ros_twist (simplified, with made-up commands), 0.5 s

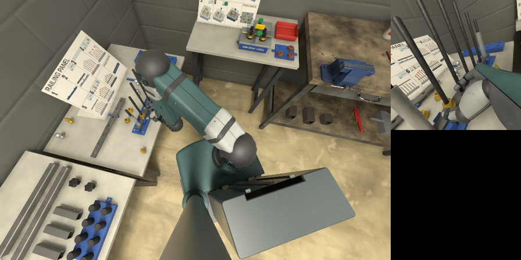R 457 330 70, 22 87 -44, 97 -25 0, 30, tips 15 16 124, 15 79 125, 7 43 74. Base. Camera -6 158 814, 35 -10 -93, -28 -96 0

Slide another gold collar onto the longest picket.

twist: {linear: {x: -0.010, y: -0.065, z: 0.170}, angular: {x: -0.29, y: 0.00, z: 0.01}}
gripper: {position: 0.033}
thumb: {thumb_x: 0.000, thumb_y: 0.000, thumb_z: 0.000}
index: {index_x: 0.000, index_y: 0.000, index_z: 0.000}
middle: {middle_x: 0.000, middle_y: 0.000, middle_z: 0.000}
cmd_vel: {linear: {x: 0.000, y: 0.000}, angular: {z: 0.000}}
